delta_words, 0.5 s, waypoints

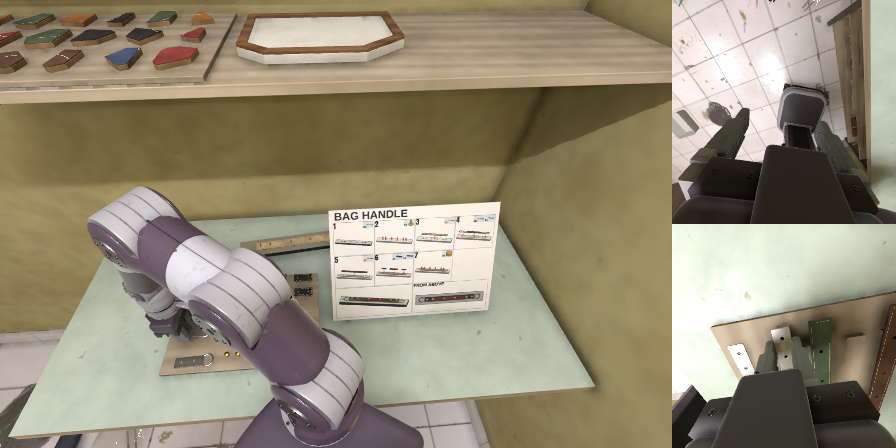R -376 755 342, 0 100 0, -7 0 100, 23. L -490 602 -83, 0 100 0, 44 0 90, 94. Base. Head -64 47. Camera 784, 0 73 69, 100 0 0

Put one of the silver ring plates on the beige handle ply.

R right 16 up 42 away 27 cw 17 close 3 L right 0 tipaway 0 B500500500
